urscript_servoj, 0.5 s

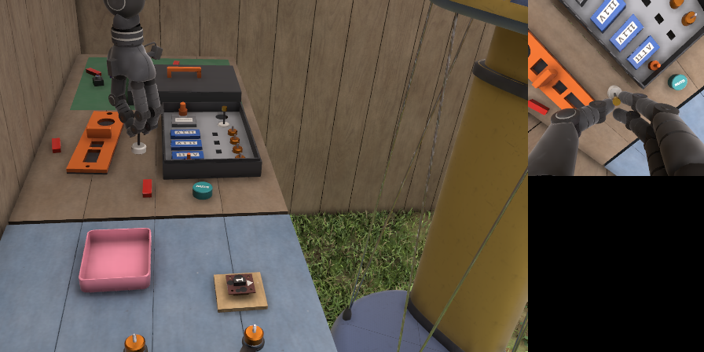R joints 85 49 -113 97 -63 -5 27, 725 -354 914, -2 2 -100, -35 94 3, 0, tips 0 -13 176, 15 13 178, -15 6 176. Torso joints 914. Base. Camera 1038 614 1412, -48 -71 -52, -85 52 7
servoj([1.4828, 0.8499, -1.9789, 1.6970, -1.1004, -0.0953, 0.4708])
rq_move(254)
set_thumb([0.000, -0.013, 0.176])
set_index([0.015, 0.013, 0.178])
set_middle([-0.015, 0.006, 0.176])
set_torso([0.914])
set_base([0.000, 0.000, 0.0000])

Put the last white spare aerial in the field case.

servoj([1.5401, 1.0529, -2.0046, 1.9449, -1.1490, -0.1521, 0.4214])
rq_move(255)
set_thumb([0.000, -0.008, 0.174])
set_index([0.015, 0.006, 0.176])
set_torso([0.915])
set_base([0.000, 0.000, 0.0001])
